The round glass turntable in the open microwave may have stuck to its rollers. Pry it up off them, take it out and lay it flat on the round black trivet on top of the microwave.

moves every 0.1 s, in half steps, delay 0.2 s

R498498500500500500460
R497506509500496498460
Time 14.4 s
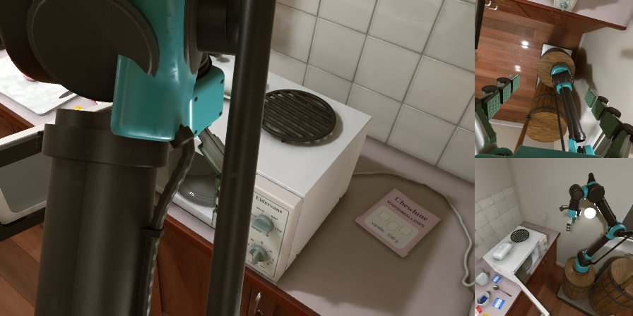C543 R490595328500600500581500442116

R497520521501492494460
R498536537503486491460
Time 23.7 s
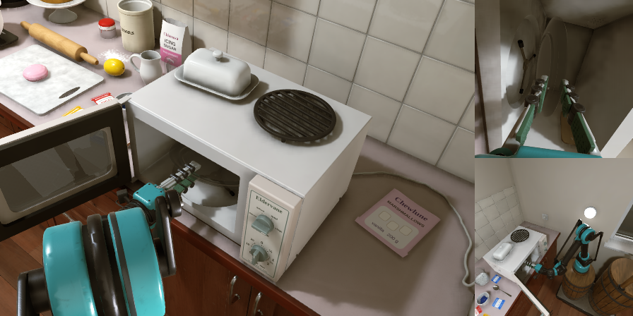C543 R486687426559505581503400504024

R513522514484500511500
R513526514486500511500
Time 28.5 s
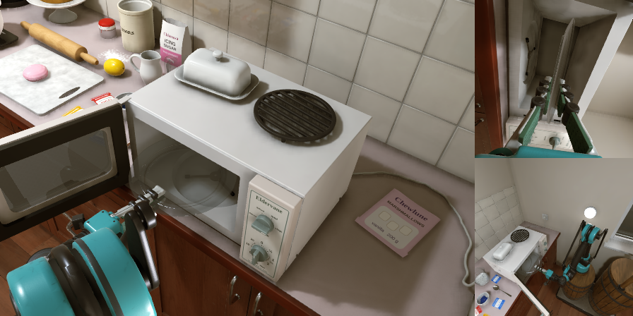C543 R466683399564499577500400499010

R447474426
R449466428503500495500
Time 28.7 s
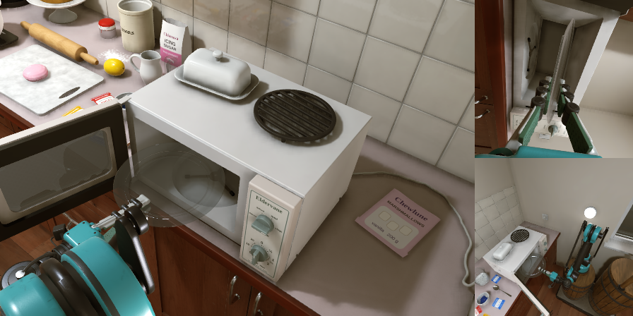C543 R461682393563499577500400499010

R456458430505500495500
R468448441506502497500
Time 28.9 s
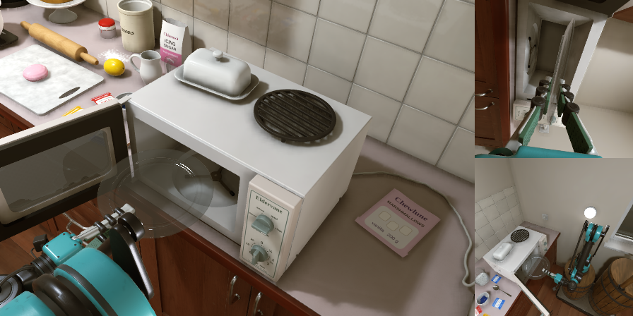C543 R454680385564499577500400499010

R479440451504504497500
R492432463504506497500
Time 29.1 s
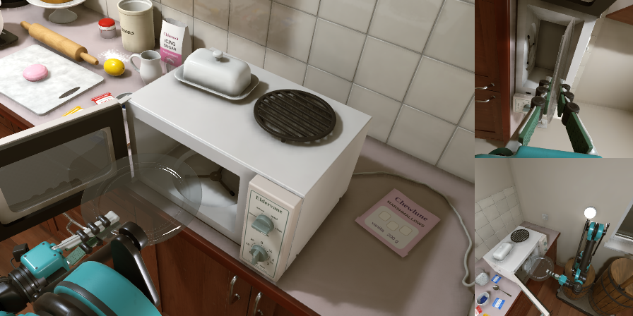C543 R449676377564498577499400499010

R503422471504508497500
R515414483503510495500
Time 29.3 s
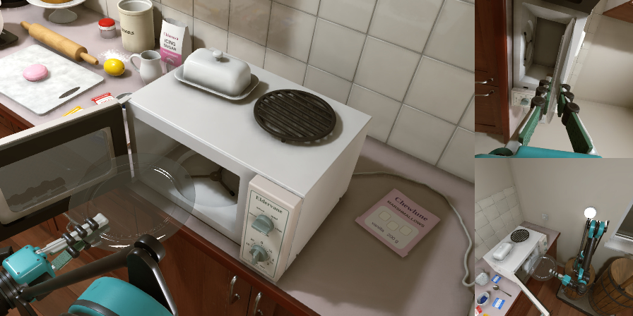C543 R447670371566499576499400499010

R525408494505512495500
R536410506506512497500
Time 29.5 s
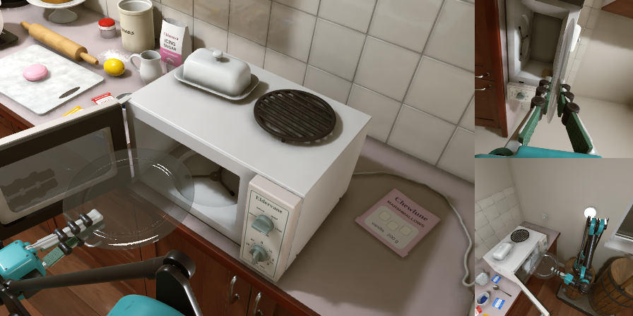C543 R447662368568499573499400499010

R545416517504512497500
R555426527503512495500
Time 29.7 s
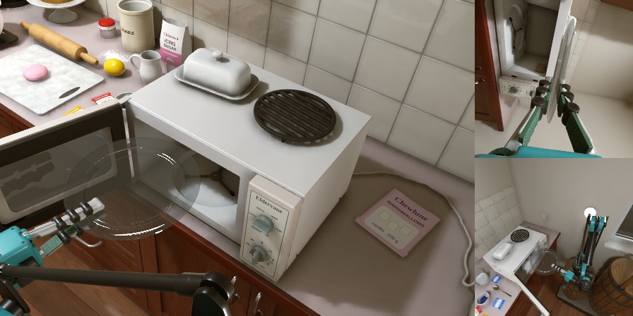C543 R450652367571499570499400499010

R561436534503510495500
R566448542503508495500
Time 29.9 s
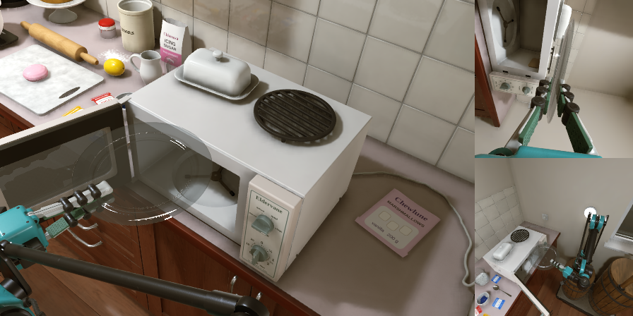C543 R455643369575499566500400499010

R571458547504508497500
R572468551504508497500
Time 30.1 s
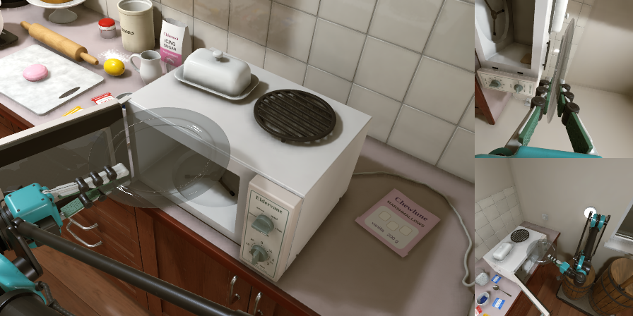C543 R462636374578499563499400500010

R572476553502506498500
R572482555502506498500
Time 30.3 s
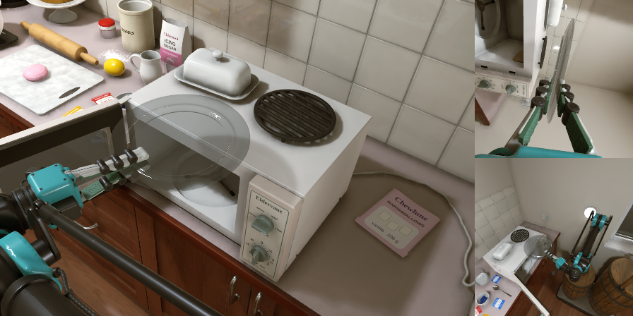C543 R470631379580499561499400499010

R571484557502506498500
R569488559500504498500
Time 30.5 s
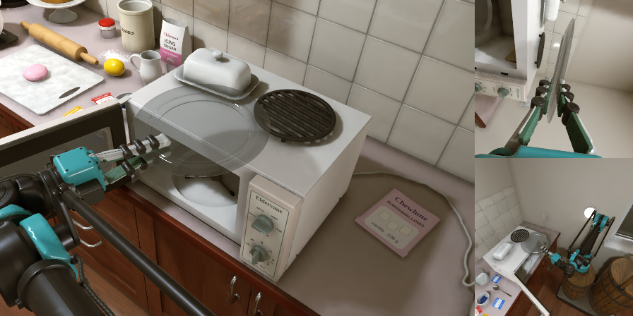C543 R478629385581500559500400500010

R569494559500504500500
R569496559
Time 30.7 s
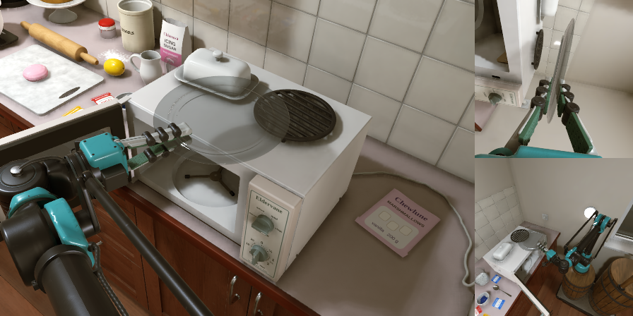C543 R488627393583500556500400500010

R567496562500504500500
R567498562
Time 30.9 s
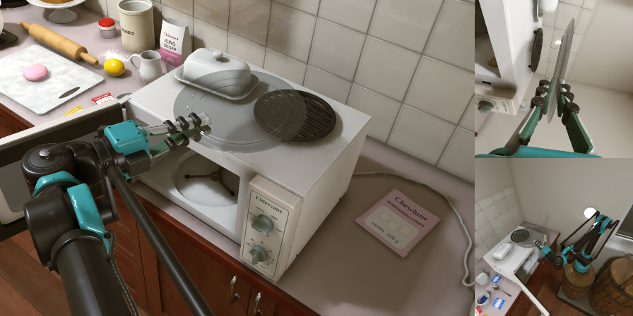C543 R494627398583502555501400501010

R563500562500502500500
R556502553500502500500
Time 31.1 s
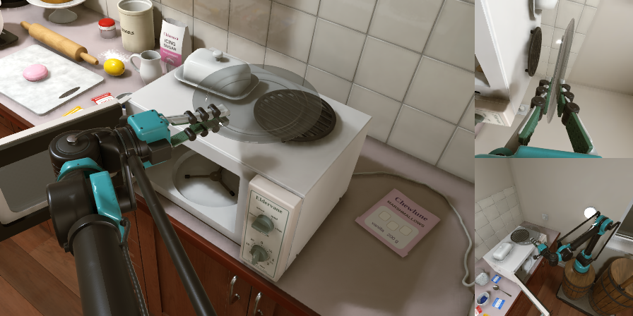C543 R502627405584503554502400501010

R546502545500500500500
R534500533
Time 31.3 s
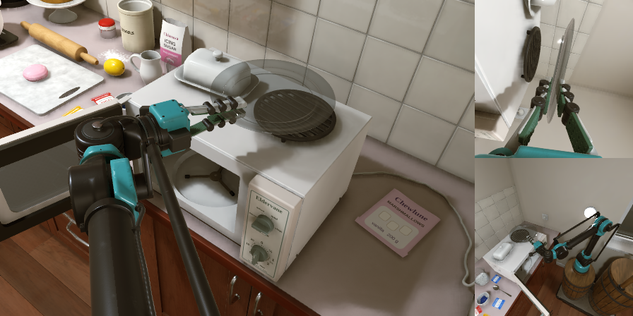C543 R510627413584504554504400502010

R522500521502500498500
R508498511
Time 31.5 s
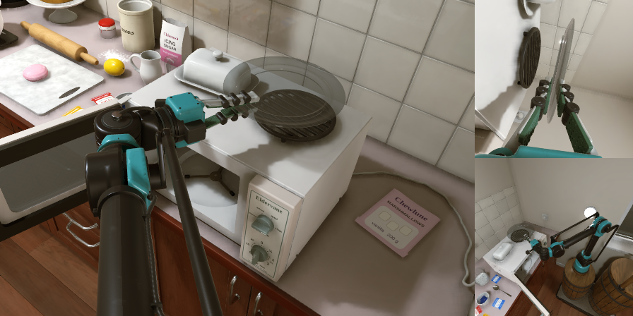C543 R515628418584506553505400503010

R501498504502500498500
hold
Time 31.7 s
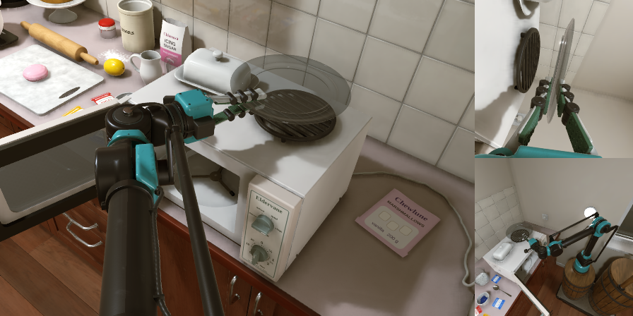C543 R518628421584506553505400503010

R500496498
R500496498
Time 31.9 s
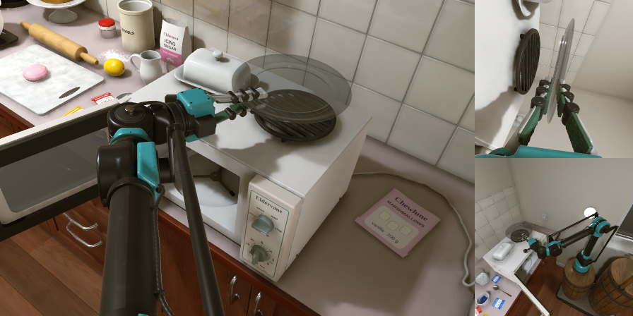C543 R518628421584506553505400503010

R501504496500500500500
R501512494496500503500
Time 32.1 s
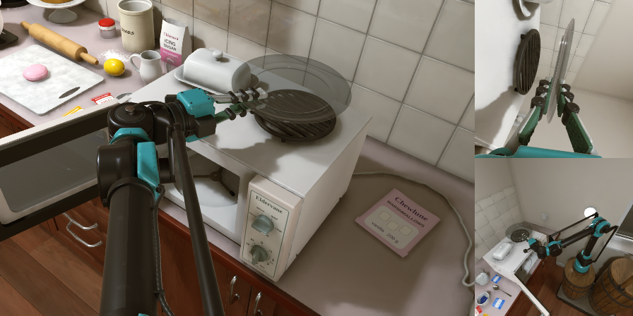C543 R518628421584506553505400503010

R501518496495500507500
R502524498494500511500
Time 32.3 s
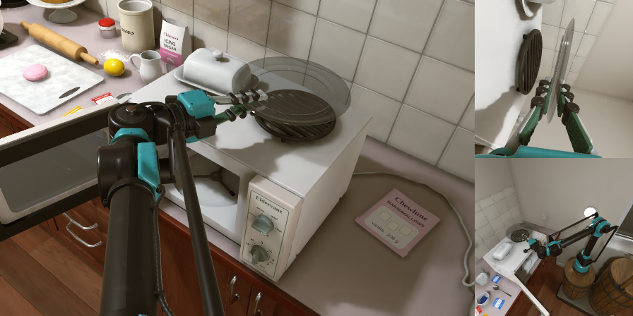C543 R518630421584508553507400505010

R500528498494500511500
R499528496495500509500
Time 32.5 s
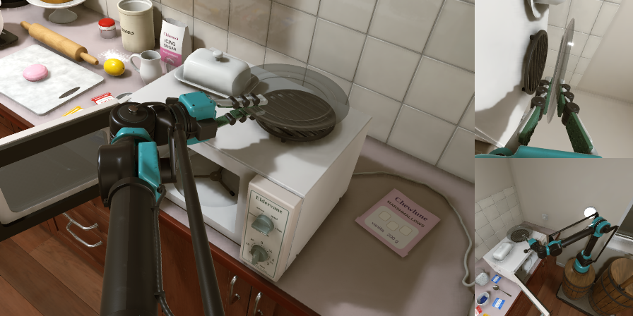C543 R519632421584514553512401508010

R500524498495500507500
R500520498497500505500
